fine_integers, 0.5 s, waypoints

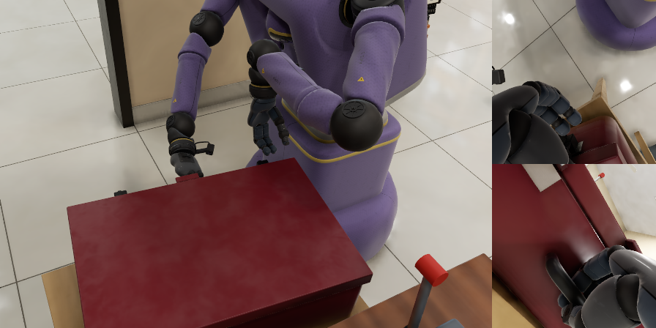R 593 251 50, 32 55 -77, 8 80 60, 0, tips 17 37 103, 26 45 104, 7 45 104. L 386 268 167, -4 79 -61, -19 59 78, 50, tips 16 -8 106, 26 -73 106, 7 -73 106. Camera 879 999 875, -37 -65 -66, -89 46 5
59301,25143,4959,2546,26996,8847,0,1697,3740,10254,2632,4481,10385,718,4486,10388,38572,26847,16708,-2979,27569,13632,4995,1647,-753,10579,2632,-7308,10642,718,-7308,10642

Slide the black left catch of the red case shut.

59127,25538,5637,2557,26993,8940,0,1904,6428,8658,2632,2771,9216,718,3883,10085,39335,29770,14065,-2876,27555,13683,5015,1638,-739,10577,2632,-7264,10657,718,-7255,10644
